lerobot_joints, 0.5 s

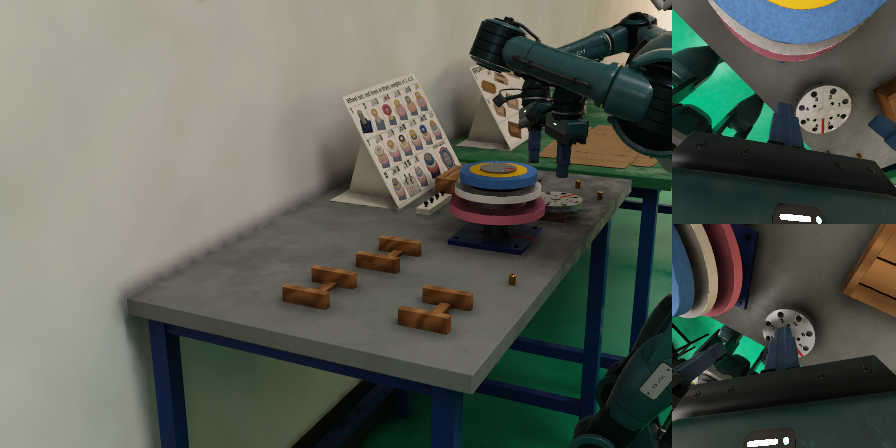R joints 105 58 -112 117 -70 67 18, 381 -181 132, -10 32 -94, 54 -78 -32, 0. L joints 107 -1 -104 109 -79 71 145, 288 -80 132, 2 -1 -100, 62 -79 2, 0. Torso joints 421. Base. Camera -166 1730 620, 47 -83 -31, -88 -48 -3
{"right_j1.pos": 105.3, "right_j2.pos": 58.1, "right_j3.pos": -111.9, "right_j4.pos": 116.9, "right_j5.pos": -70.3, "right_j6.pos": 67.0, "right_j7.pos": 18.4, "right_grip.pos": 0, "left_j1.pos": 106.8, "left_j2.pos": -1.5, "left_j3.pos": -103.7, "left_j4.pos": 109.2, "left_j5.pos": -79.5, "left_j6.pos": 71.4, "left_j7.pos": 145.3, "left_grip.pos": 0, "t1.pos": 421.2, "forward.pos": 0.0, "left.pos": 0.0, "turn_left.pos": 0.0}

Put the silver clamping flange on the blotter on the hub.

{"right_j1.pos": 102.7, "right_j2.pos": 55.5, "right_j3.pos": -119.1, "right_j4.pos": 120.5, "right_j5.pos": -91.4, "right_j6.pos": 69.4, "right_j7.pos": 18.6, "right_grip.pos": 0, "left_j1.pos": 101.1, "left_j2.pos": -11.1, "left_j3.pos": -109.7, "left_j4.pos": 102.6, "left_j5.pos": -85.8, "left_j6.pos": 66.1, "left_j7.pos": 156.7, "left_grip.pos": 1, "t1.pos": 421.2, "forward.pos": 0.0, "left.pos": 0.2, "turn_left.pos": 0.0}
